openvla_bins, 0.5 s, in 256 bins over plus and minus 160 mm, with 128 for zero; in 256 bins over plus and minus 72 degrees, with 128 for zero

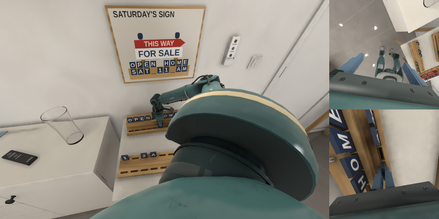R -30 103 792, 8 75 66, 17 64 -75, 7. L -387 106 42, 0 77 64, 53 -55 65, 110. Base. Head -58 40. Camera 650, 0 -77 -64

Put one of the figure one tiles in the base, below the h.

130 130 130 127 124 132 0 128 128 128 128 128 128 255 128 128 128 128 128
